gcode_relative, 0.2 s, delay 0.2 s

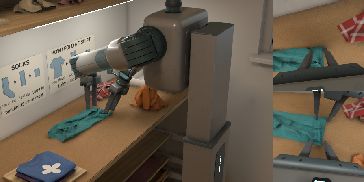R 481 -157 30, 39 13 -91, 2 -99 -13, 49. L 602 -161 25, -5 13 -99, 0 -99 -14, 49. Base. Camera -591 1394 892, 47 -80 -37, -86 -50 -1

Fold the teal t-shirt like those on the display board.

T1 G91 G1 X1.1 Y0.5 Z-2.5
T2 G91 G1 X0.3 Y1.0 Z-3.2
